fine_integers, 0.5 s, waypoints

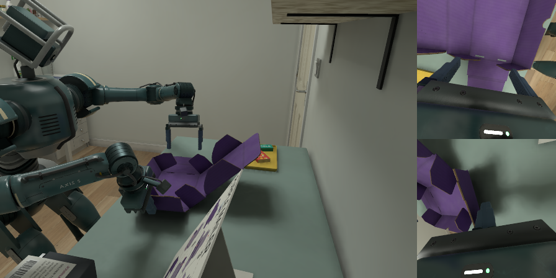R 517 -198 69, 11 44 -89, 6 -90 -43, 0. L 512 151 115, 6 -23 -97, -100 -3 -5, 110. Base. Camera 789 -811 523, -18 92 -35, 98 19 2
51711,-19837,6935,-26852,-509,-1703,0,51216,15115,11500,21447,-20943,3128,11000,0,0,0

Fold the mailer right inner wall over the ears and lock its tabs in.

51727,-19816,6933,-26852,-510,-1706,47,50977,14699,8930,21351,-21030,3118,11000,-4,-3,1
